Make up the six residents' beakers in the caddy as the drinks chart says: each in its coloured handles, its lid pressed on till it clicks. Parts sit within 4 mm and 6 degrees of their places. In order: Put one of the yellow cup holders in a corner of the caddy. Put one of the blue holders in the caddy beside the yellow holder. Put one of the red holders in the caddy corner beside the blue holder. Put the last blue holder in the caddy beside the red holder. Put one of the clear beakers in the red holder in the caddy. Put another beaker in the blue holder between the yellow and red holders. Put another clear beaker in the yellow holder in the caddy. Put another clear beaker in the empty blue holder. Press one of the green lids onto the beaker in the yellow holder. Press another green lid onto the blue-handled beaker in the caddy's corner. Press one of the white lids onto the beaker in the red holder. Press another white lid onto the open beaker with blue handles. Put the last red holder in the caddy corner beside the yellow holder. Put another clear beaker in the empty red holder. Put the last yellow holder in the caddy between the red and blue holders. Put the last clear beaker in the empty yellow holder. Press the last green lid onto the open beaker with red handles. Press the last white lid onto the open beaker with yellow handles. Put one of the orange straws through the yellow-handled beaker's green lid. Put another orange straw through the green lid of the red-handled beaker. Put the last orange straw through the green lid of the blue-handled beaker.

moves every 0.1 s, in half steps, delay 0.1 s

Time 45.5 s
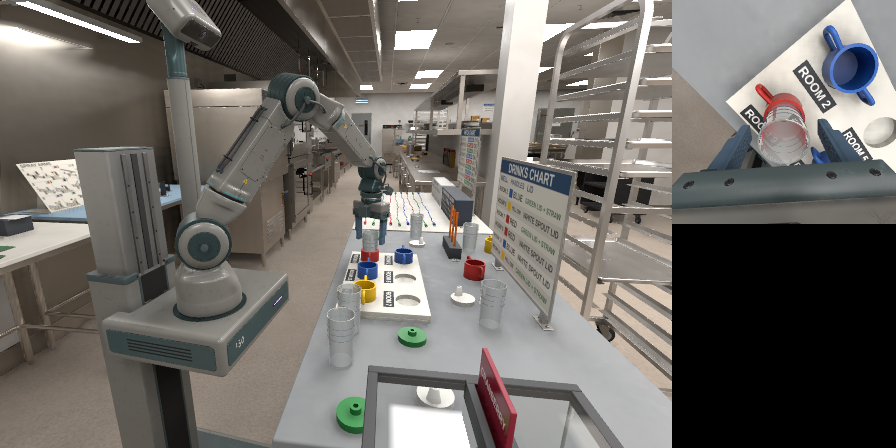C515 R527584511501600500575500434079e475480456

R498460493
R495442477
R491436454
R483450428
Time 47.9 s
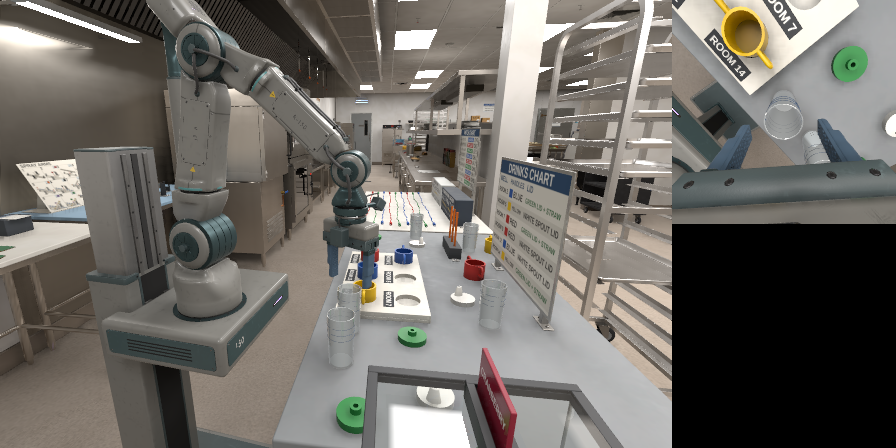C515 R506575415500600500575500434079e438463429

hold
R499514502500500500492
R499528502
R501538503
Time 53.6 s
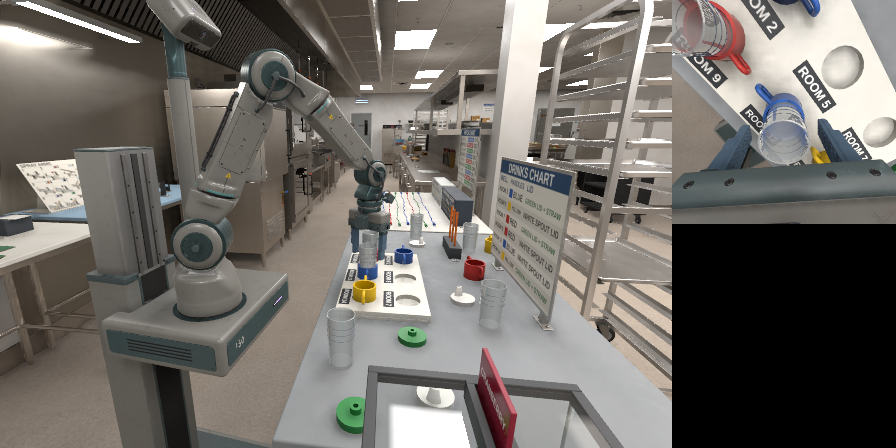C515 R522584478500600500575500434079e464471441

R500488500
R500466500
R496444486
R491428465
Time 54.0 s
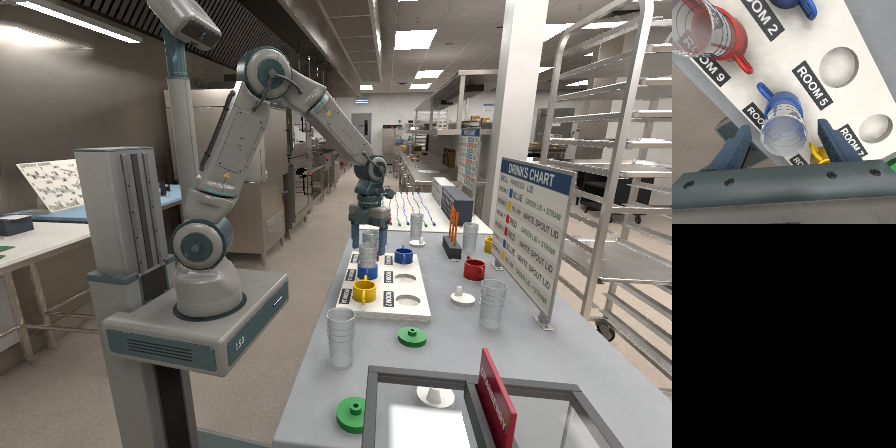C515 R522577477500600500575500434079e459469440

R485430440
R481446417
R477470403
R477486396
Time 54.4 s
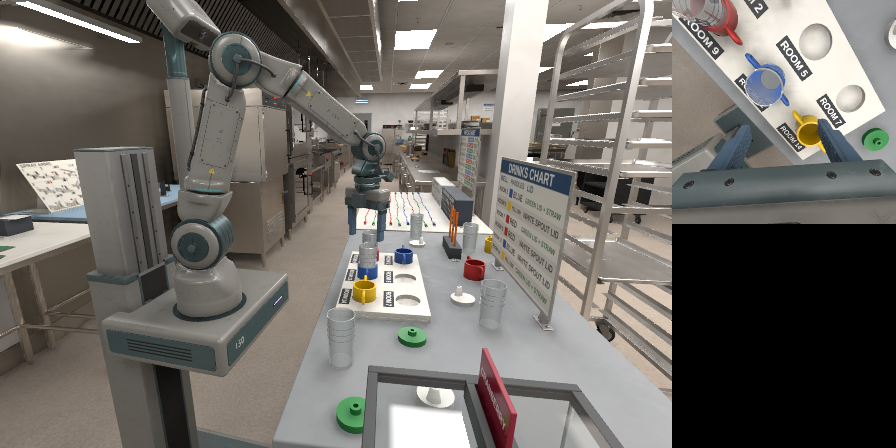C515 R518565460500600500575500434079e445464435

R476496394
R476500394
R475504396
R475508396
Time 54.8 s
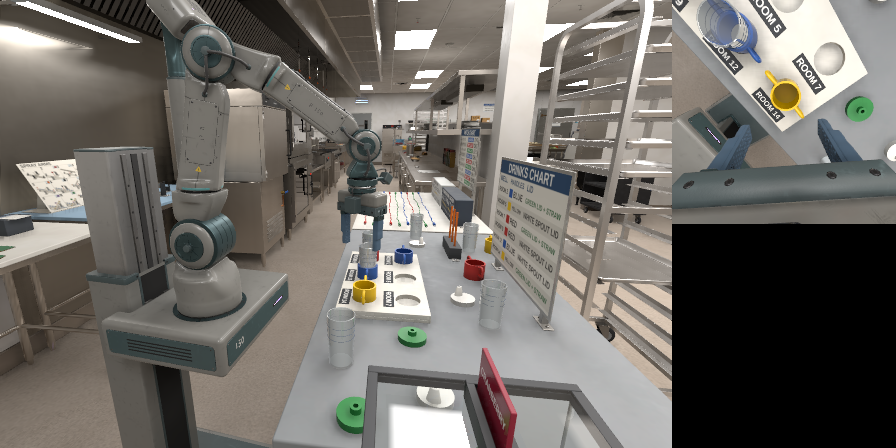C515 R513565440500600500575500434079e438463433

R475512396
R475514396
R474514395
R476514394
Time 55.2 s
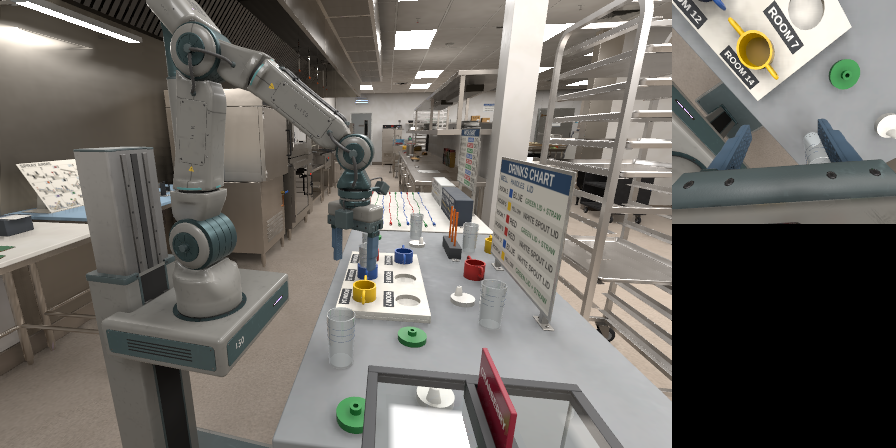C515 R508567417500600500575500434079e435462431

R475516396
R477518398
R480520414
R487526442
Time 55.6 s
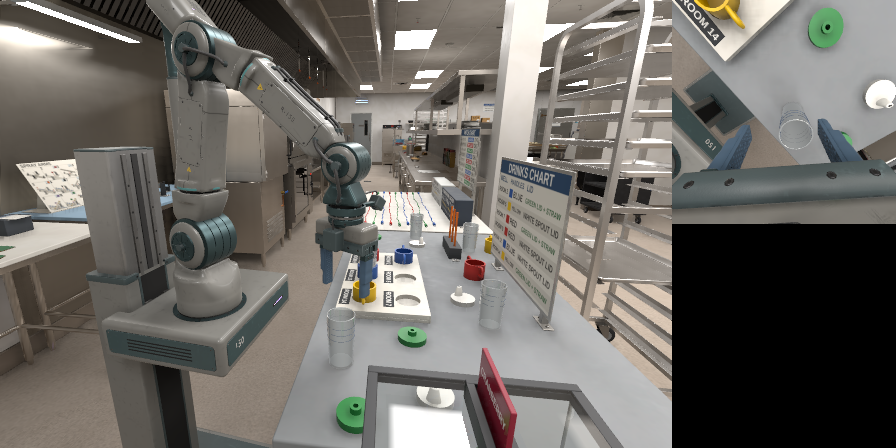C515 R502572393500600500575501434079e439463426

R492524468
hold
R499502497
hold
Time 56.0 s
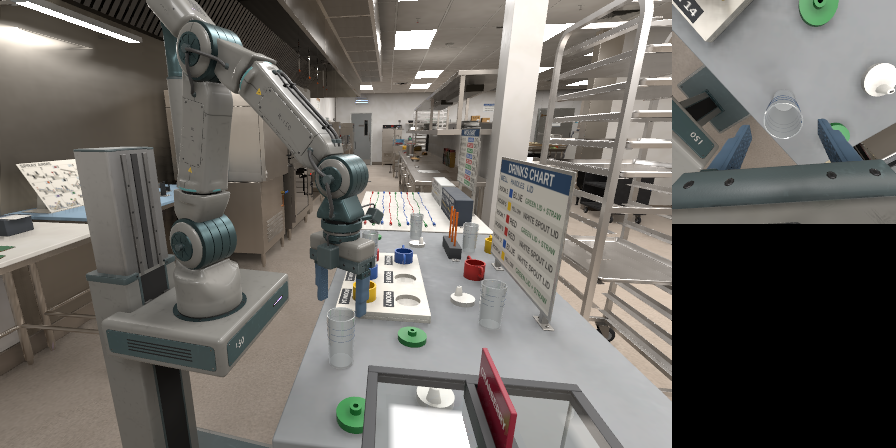C515 R501575388500600500575500434079e441464424

hold
R501514503501500498492
R501528503
R499538502
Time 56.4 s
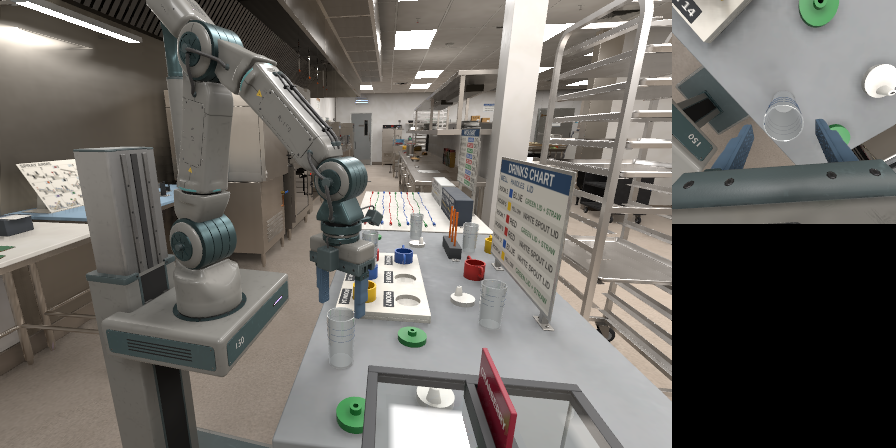C515 R501577389500600500575500434071e441464423

R499542502
R500536500
R500526500
R500516500
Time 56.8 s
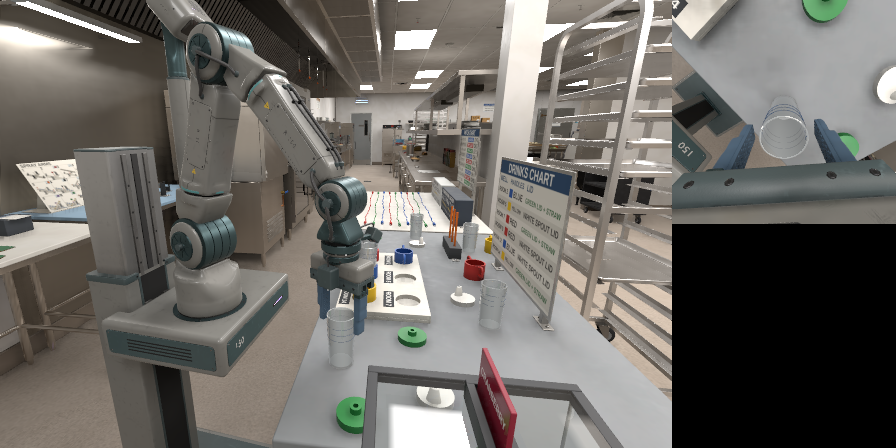C515 R501585389500600500575500434071e446465421

R500508500
hold
R500500500
hold
R500500500
R500500500500500500478
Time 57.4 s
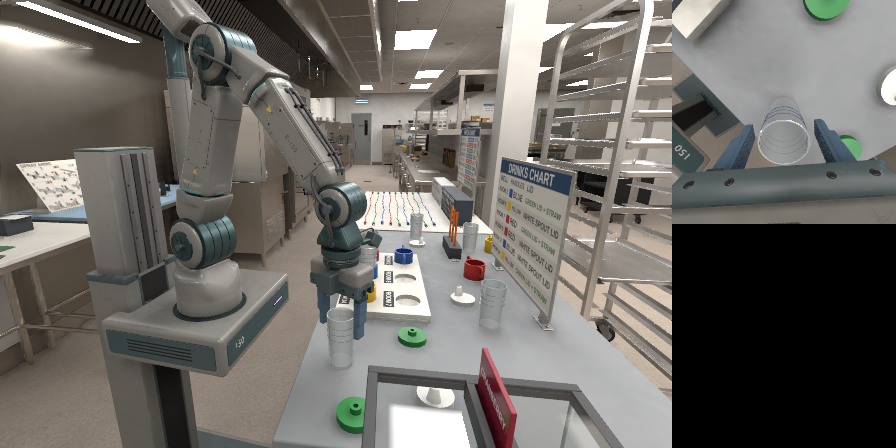C515 R501587389500600500575500434071e448466420

hold
hold
hold
R499498502
R503482510
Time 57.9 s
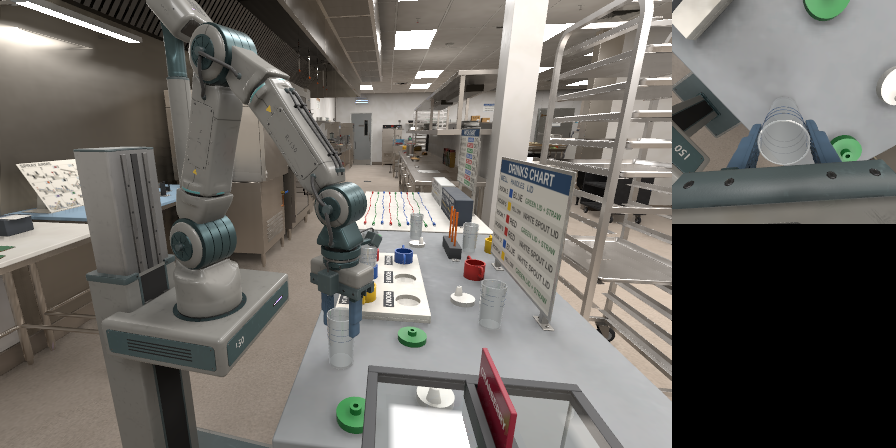C515 R501587389500600500575500434051e448466420

R507466524
R513454547
R520450569
R524450583
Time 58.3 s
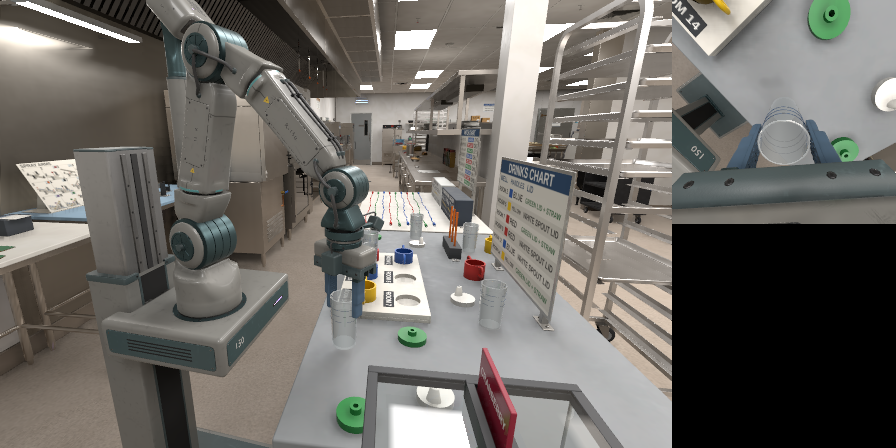C515 R503579396501600500575500434051e443464424

R524452587
R525456590
R529464593
R527474597
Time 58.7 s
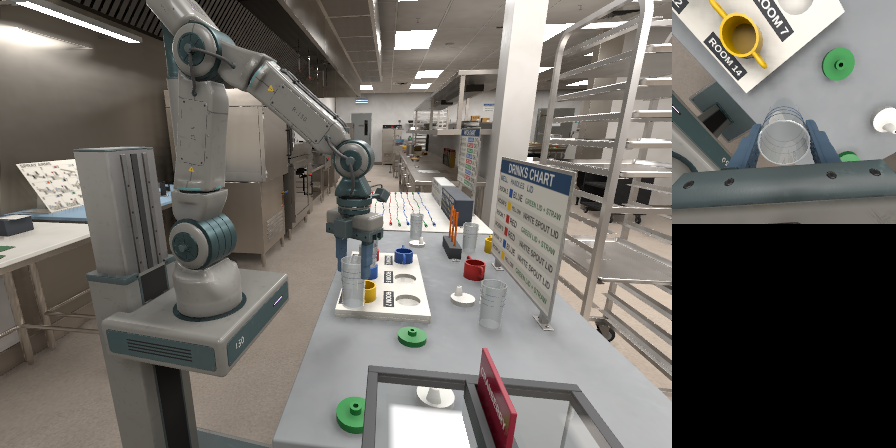C515 R509569416501600500575499434051e437463430

R529482597
R527488597
R525494590
R517510565
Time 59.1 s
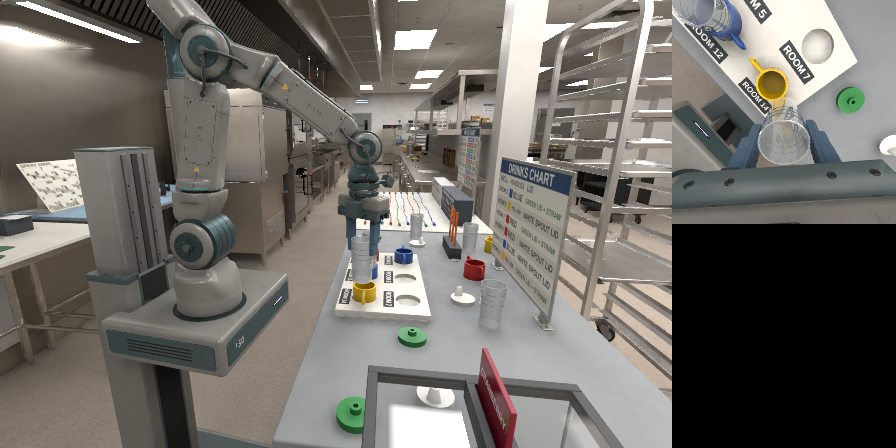C515 R515565439501600500575499434051e439463433

R512524538
R505520517
hold
hold
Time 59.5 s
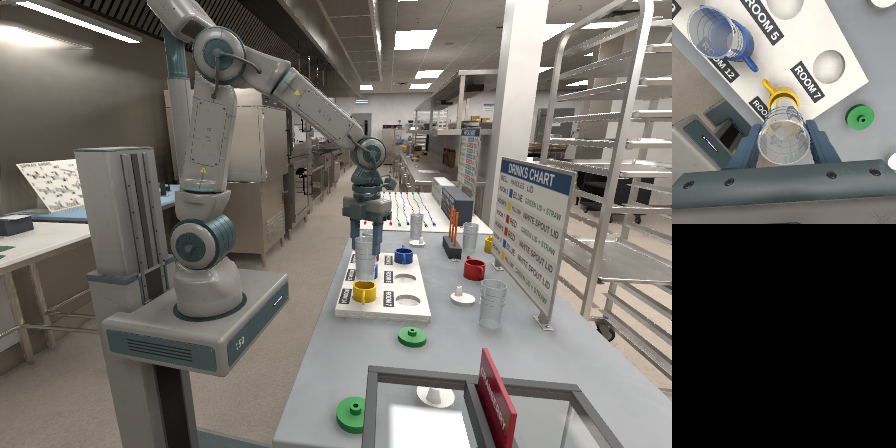C515 R517569445500600500575500434051e443464433

hold
hold
hold
R500508500
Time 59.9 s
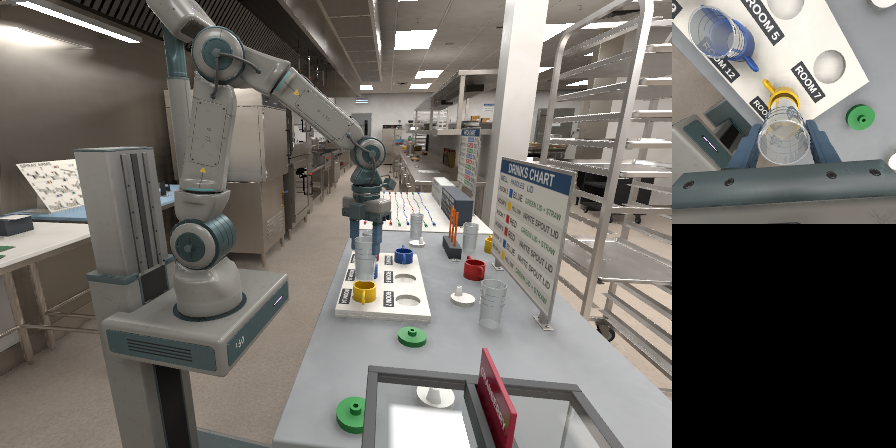C515 R517569445501600500575500434051e443464433

R502518501
R502526501
R500530500
R500536500
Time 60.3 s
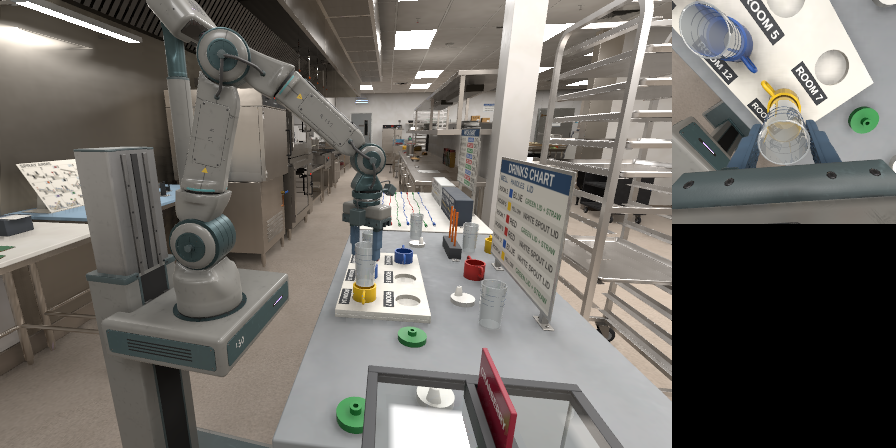C515 R517574445501600500575500434051e446464433

R498542499
R498540499
R501532498
R500520500
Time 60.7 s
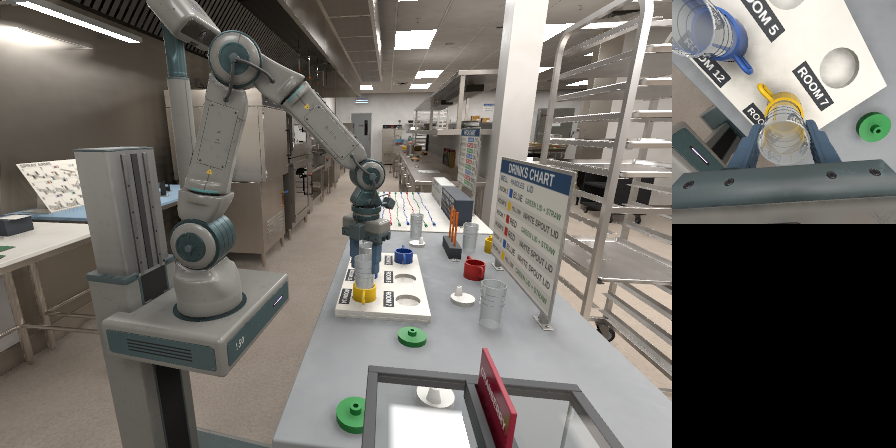C515 R517582445501600500575500434051e452466432

R500512500
hold
hold
hold
R500500500499500502528
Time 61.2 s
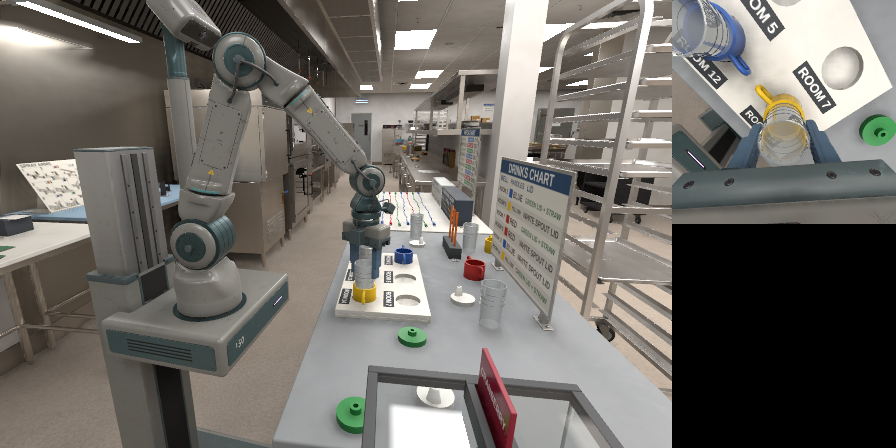C515 R517584445501600500575500434051e453466432

hold
R500500500500500500500
hold
R500488500
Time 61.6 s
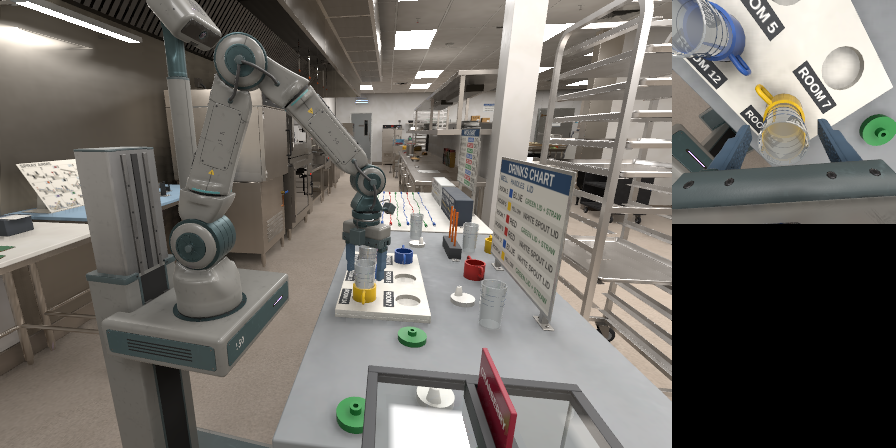C515 R517584445500600500575500434079e453466432

R500468500
R503442499
R508420496
R532424488
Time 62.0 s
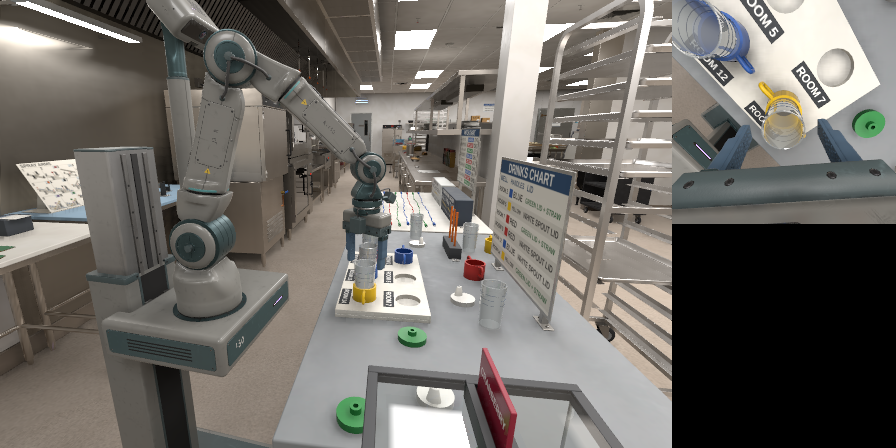C515 R517575444500600500575500434079e449465433

R564450476
R590478468
R600496463
R598504463
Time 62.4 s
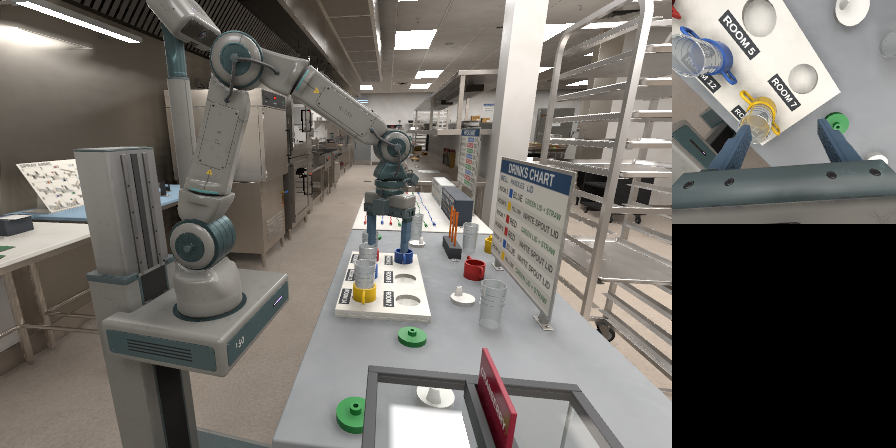C515 R532565439500600500575500434079e452466431

R598510463
R600514463
R600514463
R597514465
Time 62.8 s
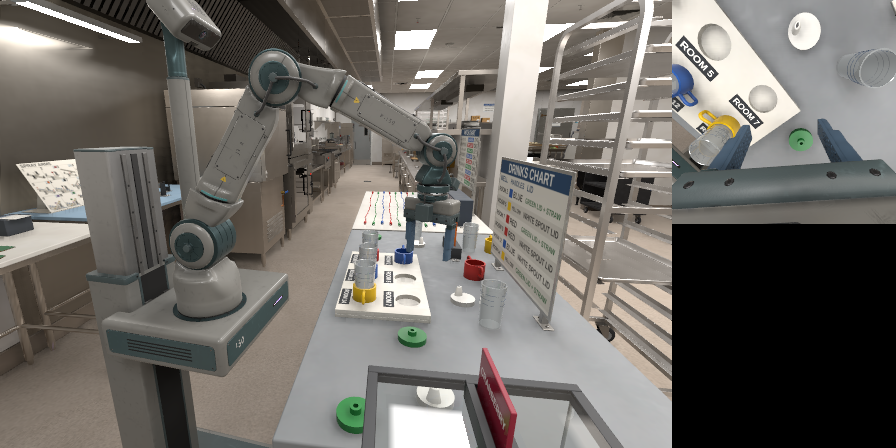C515 R557567430499600500575500434079e475477426

R597514465
R596516464
R594518463
R578522471
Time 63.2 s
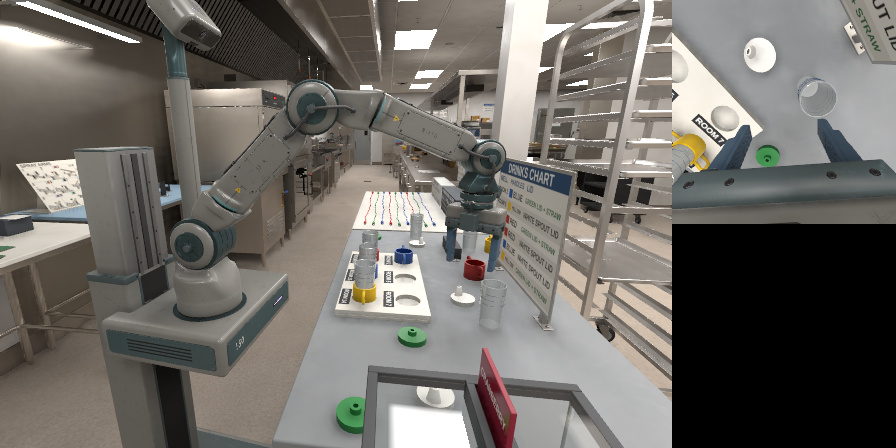C515 R575570424499600500575500434079e489487423

R555528481
R529524489
R510512495
hold
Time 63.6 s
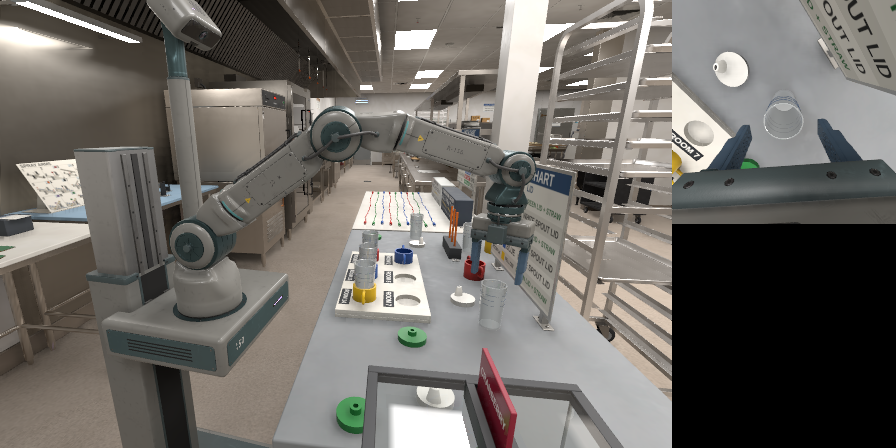C515 R586575420499600500575500434079e500500421

hold
hold
R501512503500500500492
R501526504
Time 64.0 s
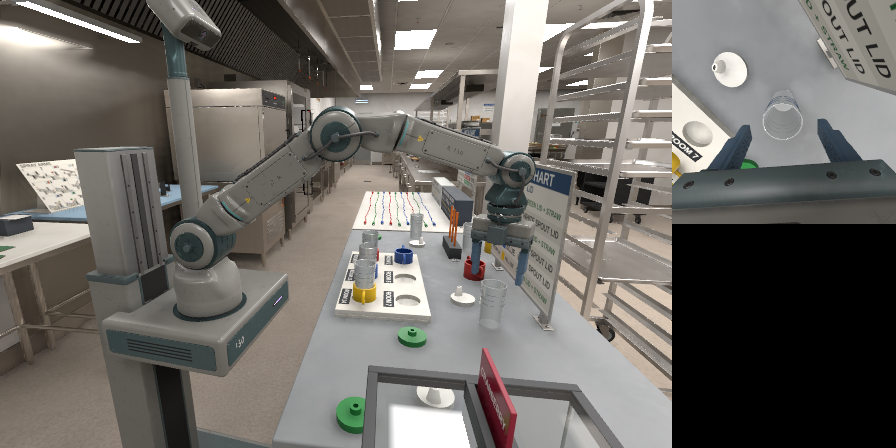C515 R586575420500600500575500434076e500500421

R499538504
R497540501
R500534500
R500526500
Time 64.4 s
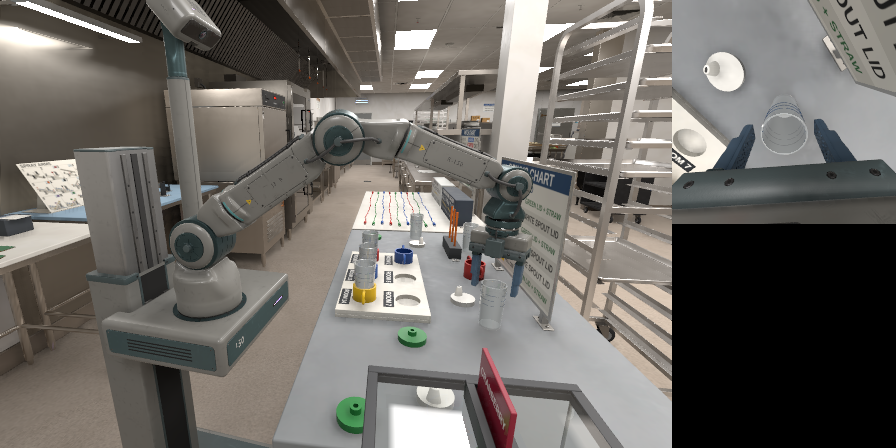C515 R586583421500600500575500434071e501501421

R500516500
R500508500
hold
hold
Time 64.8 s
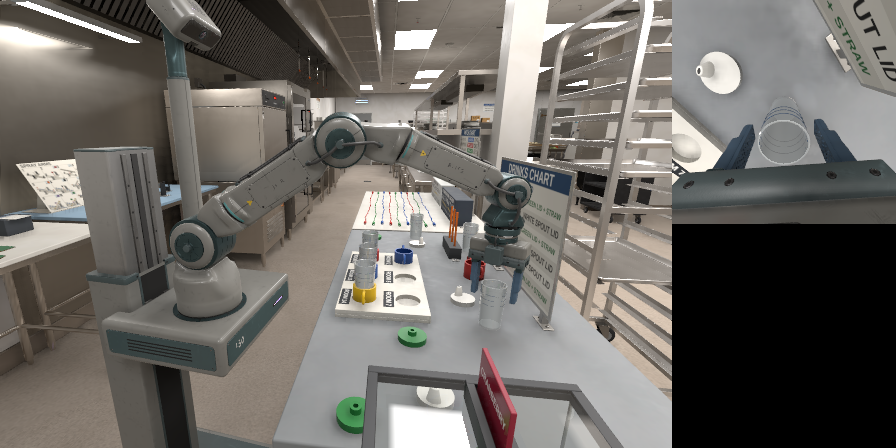C515 R586586421500600500575500434071e502503421

hold
R500500500500500500478
hold
hold
hold
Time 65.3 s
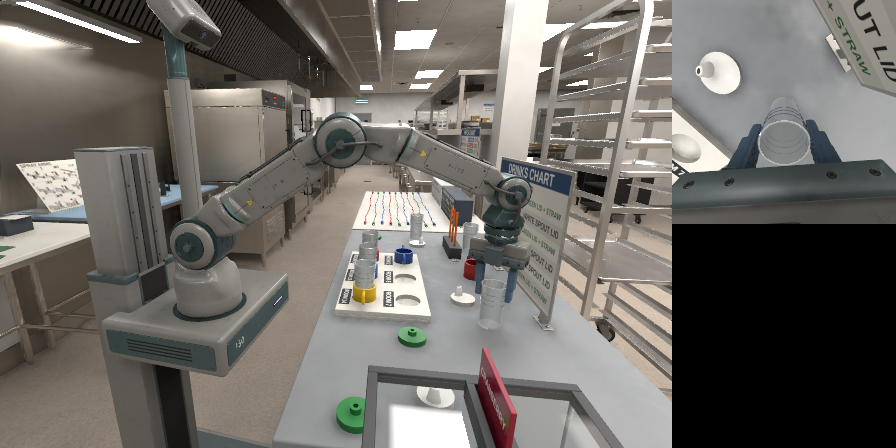C515 R586586421500600500575500434051e502503421

R496490505
R493474514500500500497
R488458534
R479450558
R473448575
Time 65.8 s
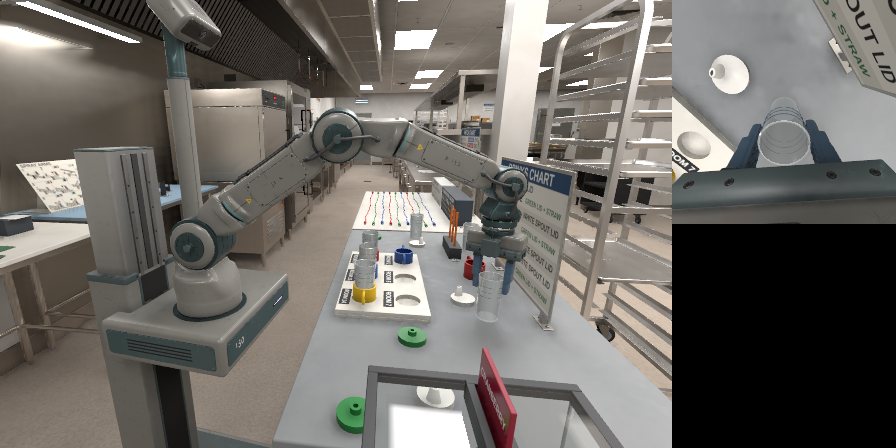C515 R584581424500600500575500434051e500499423

R471448583
R469454587
R467462592
R467472594
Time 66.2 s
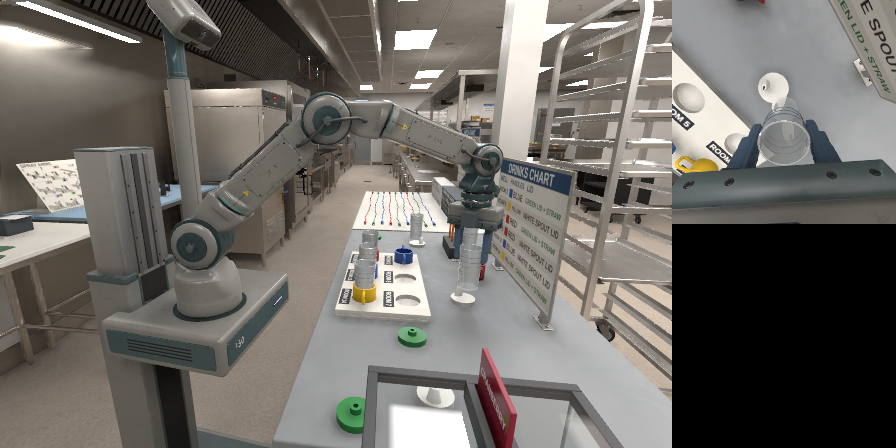C515 R577570444500600500575500434051e492490433

R466484596
R464492595
R465494598
R465494598
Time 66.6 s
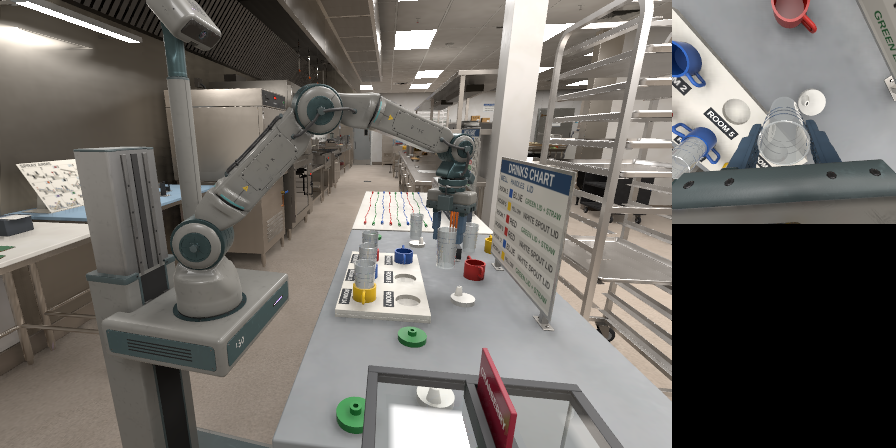C515 R570567463500600500575500434051e488487439

R465494598
R463492597
R463492597
R466496596
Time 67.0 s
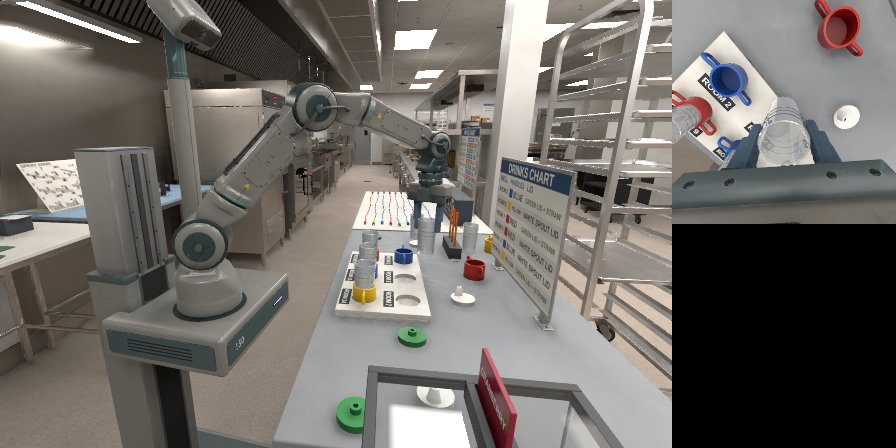C515 R562565484500600500575500434051e485485448

R467500592
R473510575
R483524549
R491526525
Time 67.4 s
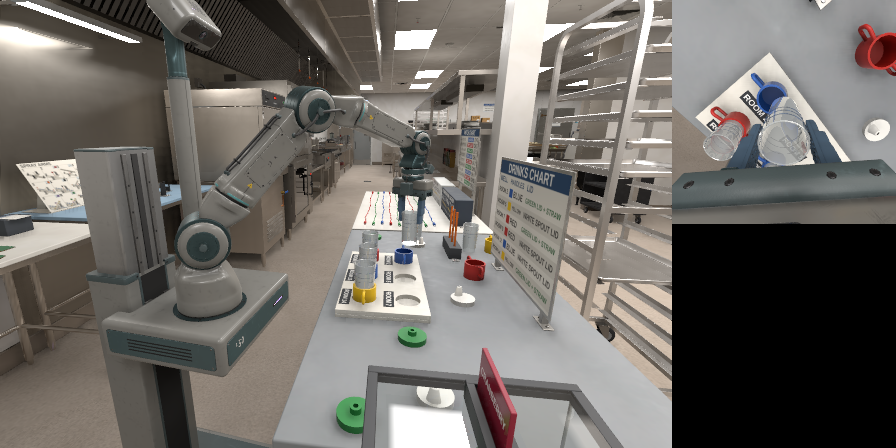C515 R555566505500600500575500434051e484487458

hold
R497500501
hold
R500500500
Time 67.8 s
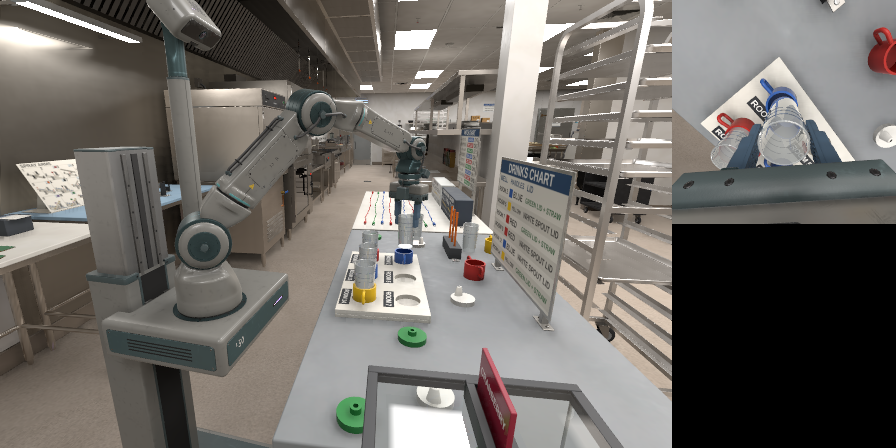C515 R554569507500600500575500434051e485488458

R499504502
R496512505
R496520505
R497524501
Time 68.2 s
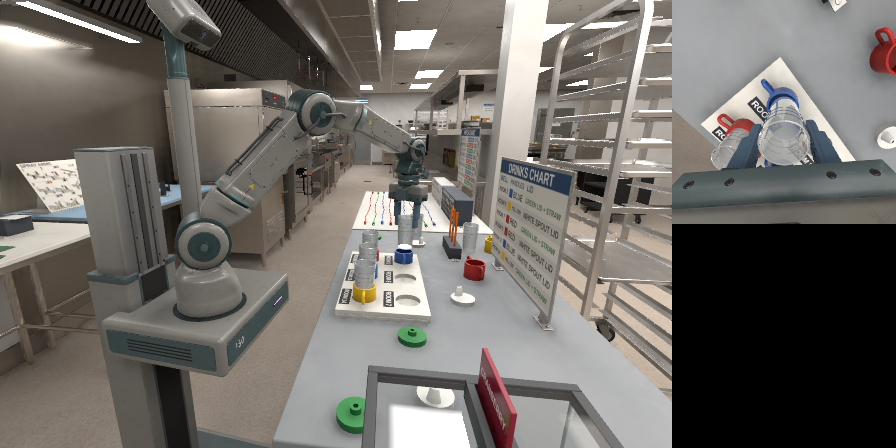C515 R554571508500600500575500434051e485488459

R498530499
R500540500
R500542500
R501536498
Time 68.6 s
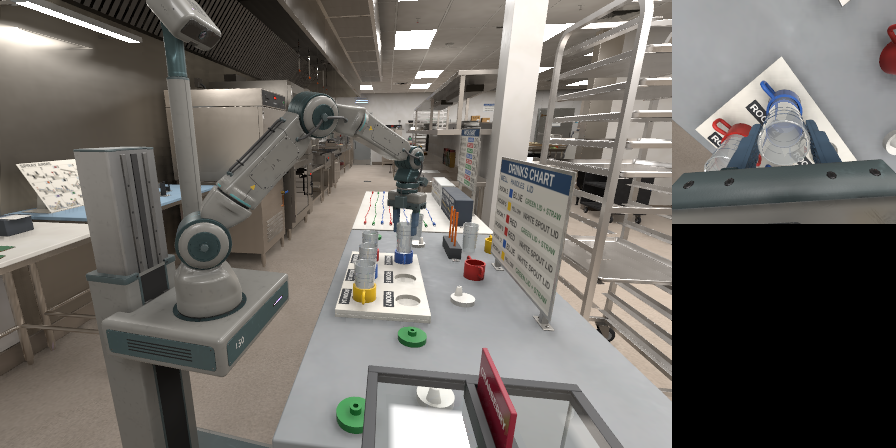C515 R553577508500600500575500434051e486489460

R501526498
R501516498
R500508500
R498502499
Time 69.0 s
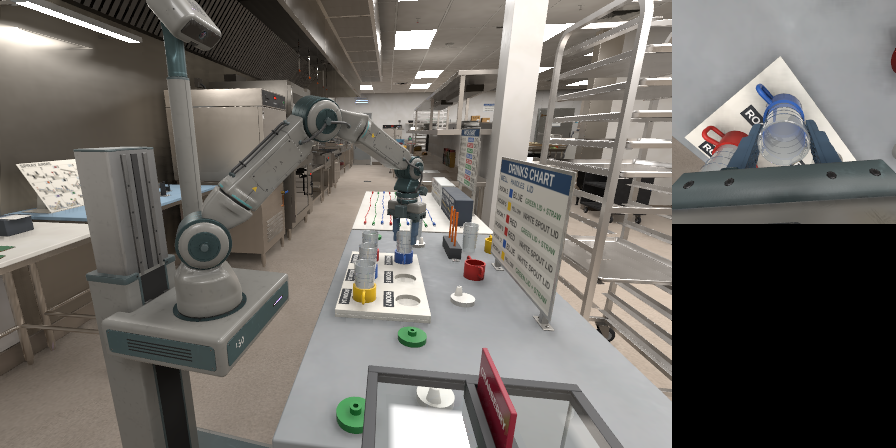C515 R554583508500600500575500434051e488491460

hold
hold
R500500500499500502528
hold
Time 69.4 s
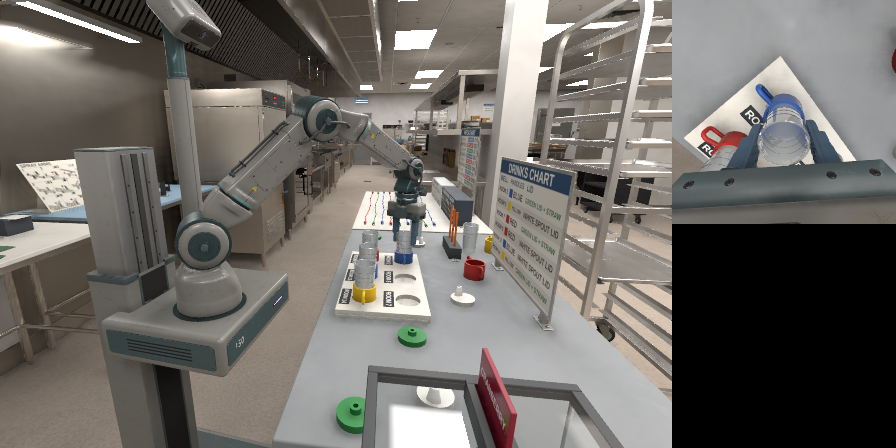C515 R553583508500600500575500434051e488491460

hold
R500500500
R500496500
R499478497
R498456493
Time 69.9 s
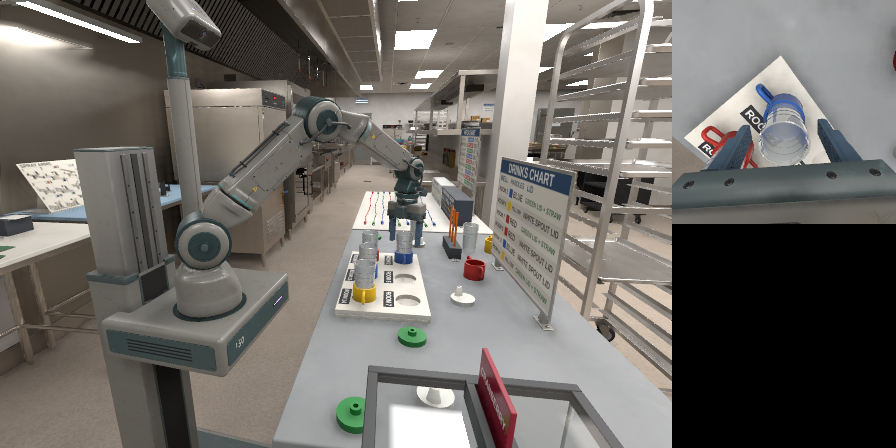C515 R553583508499600500575500434079e488492460

R492436474
R484430450500504500500
R474446423500506500500
R470468406500508500500
